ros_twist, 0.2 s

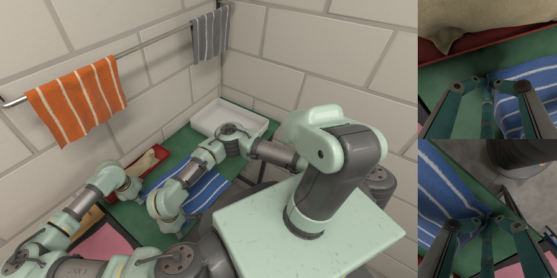R 293 201 839, 12 -3 -99, -58 81 -10, 0, tips 0 -10 144, 5 4 142, -5 2 142. L 476 290 838, 19 -18 -97, 64 -72 26, 0, tips 0 10 143, 5 -3 142, -5 -3 142. Base. Camera -64 210 1625, 64 -27 -72, -42 -91 -3

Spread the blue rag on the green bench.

right_twist: {linear: {x: -0.020, y: 0.019, z: -0.002}, angular: {x: 0.09, y: 0.13, z: -0.03}}
right_gripper: {position: 0.028}
right_thumb: {thumb_x: 0.000, thumb_y: 0.000, thumb_z: 0.000}
right_index: {index_x: 0.000, index_y: 0.000, index_z: 0.000}
right_middle: {middle_x: 0.000, middle_y: 0.000, middle_z: 0.000}
left_twist: {linear: {x: 0.007, y: 0.012, z: 0.003}, angular: {x: 0.00, y: 0.00, z: 0.00}}
left_gripper: {position: 0.026}
left_thumb: {thumb_x: 0.000, thumb_y: 0.000, thumb_z: 0.000}
left_index: {index_x: 0.000, index_y: 0.000, index_z: 0.000}
left_middle: {middle_x: 0.000, middle_y: 0.000, middle_z: 0.000}
cmd_vel: {linear: {x: 0.000, y: 0.000}, angular: {z: 0.00}}
